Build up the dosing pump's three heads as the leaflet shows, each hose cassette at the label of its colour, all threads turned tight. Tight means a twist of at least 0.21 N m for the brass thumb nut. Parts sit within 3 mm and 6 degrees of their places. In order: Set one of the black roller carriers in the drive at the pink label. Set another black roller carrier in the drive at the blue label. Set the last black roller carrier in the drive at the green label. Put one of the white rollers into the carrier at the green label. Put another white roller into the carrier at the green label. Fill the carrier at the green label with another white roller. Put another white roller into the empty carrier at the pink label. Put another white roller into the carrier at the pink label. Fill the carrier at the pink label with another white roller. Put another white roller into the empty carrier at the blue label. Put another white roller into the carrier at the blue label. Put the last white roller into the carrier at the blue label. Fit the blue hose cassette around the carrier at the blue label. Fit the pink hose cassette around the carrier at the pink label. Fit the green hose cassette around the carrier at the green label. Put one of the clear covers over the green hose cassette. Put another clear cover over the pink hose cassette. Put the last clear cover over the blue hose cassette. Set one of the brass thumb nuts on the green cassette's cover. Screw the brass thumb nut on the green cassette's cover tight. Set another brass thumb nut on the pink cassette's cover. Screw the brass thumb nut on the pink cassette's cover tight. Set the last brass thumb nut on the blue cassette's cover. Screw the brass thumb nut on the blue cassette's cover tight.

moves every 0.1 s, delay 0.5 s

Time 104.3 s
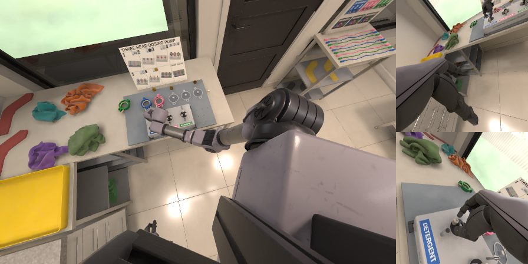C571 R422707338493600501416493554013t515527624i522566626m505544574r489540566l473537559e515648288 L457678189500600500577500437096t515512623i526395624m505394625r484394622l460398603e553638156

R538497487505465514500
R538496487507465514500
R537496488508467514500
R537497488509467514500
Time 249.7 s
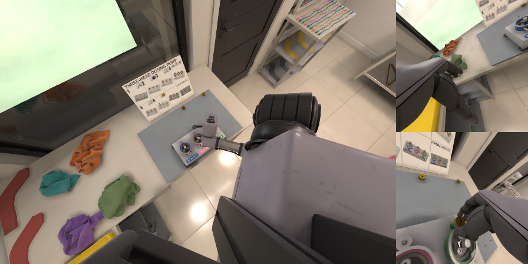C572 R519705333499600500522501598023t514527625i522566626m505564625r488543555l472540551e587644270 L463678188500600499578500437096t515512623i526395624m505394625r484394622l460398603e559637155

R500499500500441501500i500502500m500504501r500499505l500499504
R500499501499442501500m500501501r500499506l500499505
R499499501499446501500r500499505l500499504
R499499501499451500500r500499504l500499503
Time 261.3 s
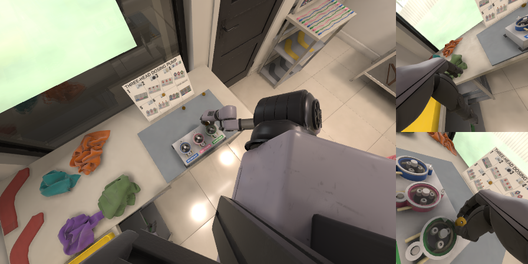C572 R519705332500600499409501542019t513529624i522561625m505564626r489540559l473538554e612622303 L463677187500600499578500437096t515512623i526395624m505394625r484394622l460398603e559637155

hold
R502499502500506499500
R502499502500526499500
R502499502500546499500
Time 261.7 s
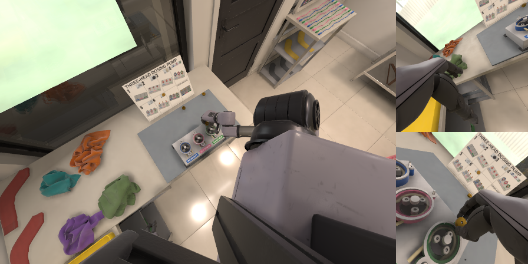C572 R518705332499600500418500558018t513529624i522561625m505563626r488542556l472539551e610627292 L463678187500600500578500437096t515512623i526395624m505394625r484394622l460398603e559637155

R502499501500555499500
R502499501501553499500t508529488
R503499500501533499500
Rt512529489
R504499501500503499500
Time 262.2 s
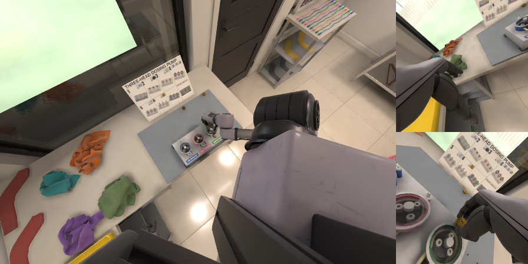C572 R518705332500600500434500575018t513529624i522561625m505563626r488543556l472540551e608630288 L463678187500600499578500437096t515512623i526395624m505394625r484394622l460398603e559637155

hold
Rt513529488
hold
Rt510521493i499490496m500486494
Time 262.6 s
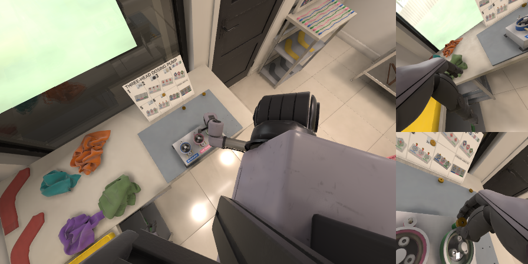C572 R518705332499600500486500599018t510529623i522560625m505564626r488543556l472540551e595640272 L462677188500600500578500437096t515512623i526395624m505394625r484394622l460398603e559637155

R504499500t502506499i500497499m500496499
R505499500t499500500i500501500m500501500
Rt499500500
Rt500499500
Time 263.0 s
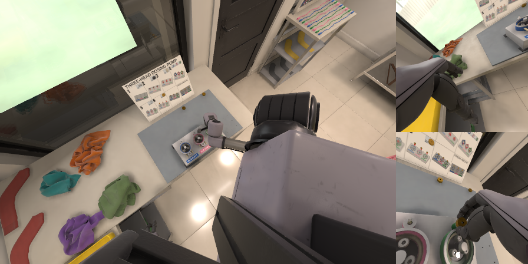C572 R518705332499600500487500599018t511529624i522560625m505564626r488543556l472540551e594640272 L463678188500600500578500437096t515512623i526395624m505394625r484394622l460398603e559637155

Ri500499500m500501500
Rt500497500i500501499m500504500
Rt502494500i501506499m500507499r500498503l500499503
Rt503493500i501509499m500507499r500499505l500499504
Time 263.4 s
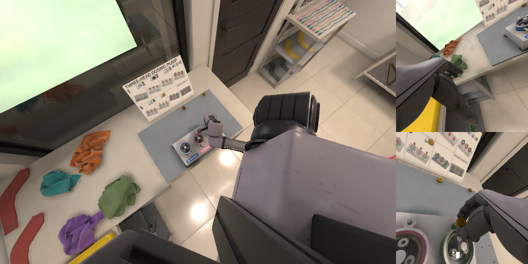C572 R518705332499600500487499599022t511528624i522564625m505566627r488543556l472540551e594640272 L463678188500600500577500437096t515512623i526395624m505394625r484394622l460398603e559637155

Rt503496500i501508500r500499505l500499504
Rt502498500i500503500m500501500r500499506l500499505
Ri500500501
Rt501500501r500499504l500499503
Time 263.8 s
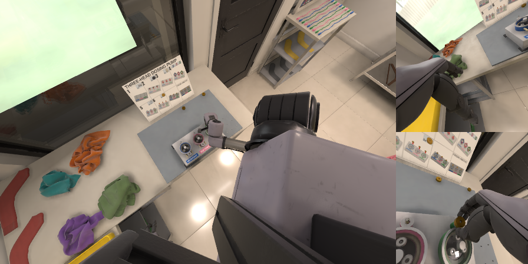C572 R519705332500600500487500599026t510526624i522566625m505568626r488543556l472540551e594640272 L463678188500600500578500437096t515512623i526395624m505394625r484394622l460398603e559637155

Rr500499502
hold
hold
R500500500500497500500t500502500i500498500m500498500
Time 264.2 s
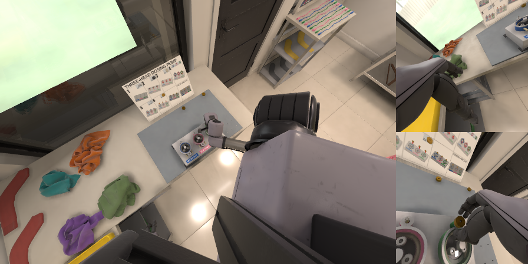C572 R519705332500600500487500599038t514520624i523574625m505573625r489541563l473538557e594640272 L463678188500600500578500437096t515512623i526395624m505394625r484394622l460398603e559637155

R500500500500485500500t501506499i500497499
R500500500500477500500t500502500i500498500
R501500501500483500500
R500500500
hold
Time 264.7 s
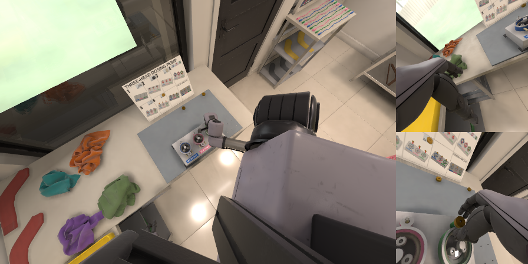C572 R519705332500600500487500599038t515521625i523573626m505573625r489540566l473538559e594640272 L463678188500600500578500437096t515512623i526395624m505394625r484394622l460398603e559637155

Rt500503500i500497500m500498500
Rt500506500i499494500m500495500
Rt500506500i499494500m500495500
Rt500506500i499494500m500495500
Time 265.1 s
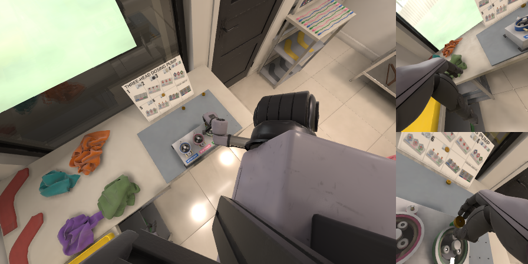C572 R519705333500600500464500593033t515523625i523571626m505571625r489540566l473538559e600637276 L463678188500600500577500437096t515512623i526395624m505394625r484394622l460398603e558637155

Rt500501500i500498500m500495500
Ri500499499m500495500
Rt501509498i499493498m500497499
Rt502522493i499487496m500493496r500500498l500500498
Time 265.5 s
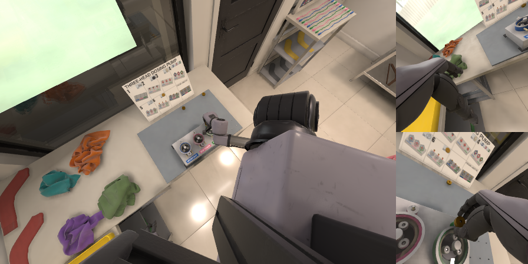C572 R519705332500600500465500593025t515527625i522567626m505568625r489540566l473538559e600636276 L463678188500600500578500437096t515512623i526395624m505394625r484394622l460398603e559637155

Rt503526491i499485496m500490495r500500497
Rr500500497l500500497
Ri499484495r500500497
Rt503525491r500500497l500500498
Rm500490496r500500497l500500498
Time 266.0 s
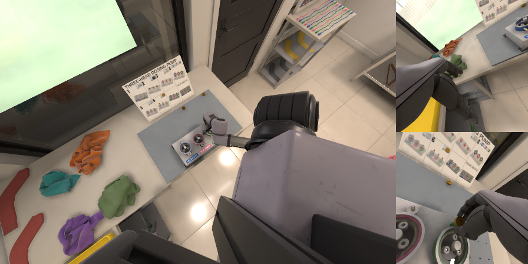C572 R519705332500600500465500594021t515529625i522565626m505563626r489540566l473538559e600637276 L463678188500600500578500437096t515512623i526395624m505394625r484394622l460398603e559637155

Rt503526490r500501497l500500498
Rt503527490i499483495r500501497l500501498
Rm500489495l500501498
R500500500500504500500t504528489i499483494r500501498l500501498
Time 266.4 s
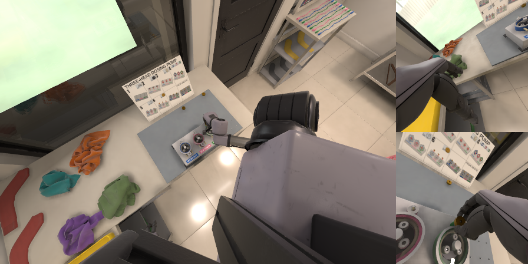C572 R519705332500600500465500594019t515530624i522565626m505563625r489540562l473538556e600637276 L463678188500600500578500437096t515512623i526395624m505394625r484394622l460398603e559637155

R500500500500520500500i499482494
R500500500500532500500t504529489m500488495r500501499l500501499
R499500500500523500500t505530488m500489495r500501499
R500500500500510499500t508532486i498482493m500487494l500501499
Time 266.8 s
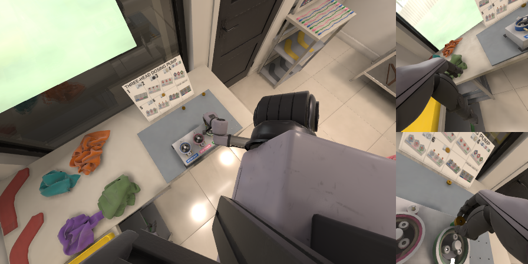C572 R519705332500600500465500594019t514530624i522565626m505563625r488541558l473538553e600636276 L463678188500600500578500437096t515512623i526395624m505394625r484394622l460398603e559637155

Rt511533486
R501500500
hold
hold
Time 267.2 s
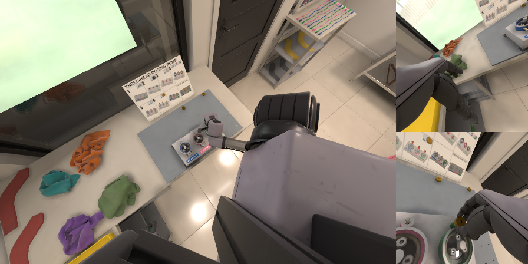C572 R519705332499600500493500600018t510531624i522563626m505563625r488542556l472539551e594640272 L463678188500600500578500437096t515512623i526395624m505394625r484394622l460398603e559637155

R501500500500514500500t512533486m500486494
R501500500500525500500
R500500500500520500500
R500500500500509500500t514533486
hold
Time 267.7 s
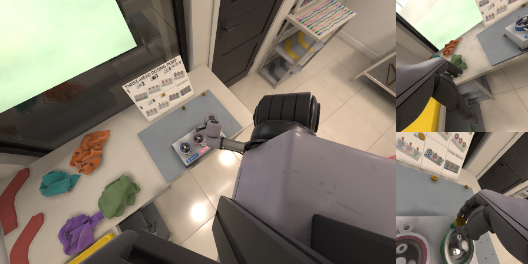C572 R519705332500600500496500600017t510531624i522563626m505563625r488543555l472540551e592641271 L463678188500600500578500437096t515512623i526395624m505394625r484394622l460398603e559637155

hold
R500500500499514500500t516533486
R499500500499526500500
R497499500500532500500i498480493m500491496
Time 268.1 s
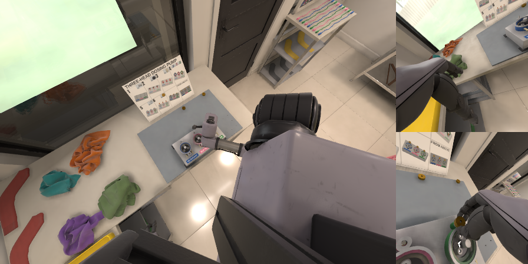C572 R519705333500600500519500598017t509531624i522563625m505563625r488543555l472540551e586644270 L463678188500600500578500437096t515512623i526395624m505394625r484394622l460398603e559637155

R494499502501530500500i498479492m500497499
R494499504501520500500t513530486i498477492m500501501
R494498504
R494498504500502501500
